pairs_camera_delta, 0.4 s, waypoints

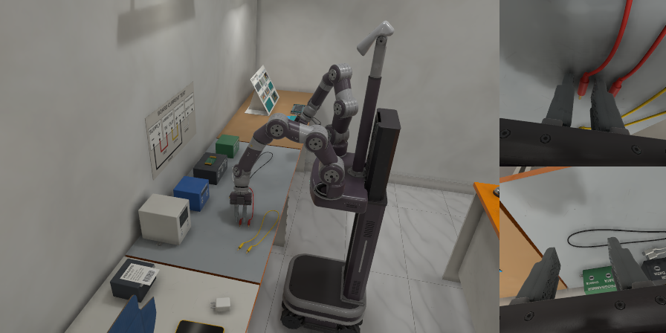R 253 -176 2124, -43 72 54, -25 48 -84, 60. L -42 239 1683, -4 99 15, 100 4 -6, 24. Base. Camera 1869, 2 -86 -50

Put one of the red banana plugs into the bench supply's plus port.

R: position x=+0 y=+0 z=+0 | L: position x=+1 y=-1 z=+0 grip=-24 | base forward=+0 left=+0 turn_left=+0.0
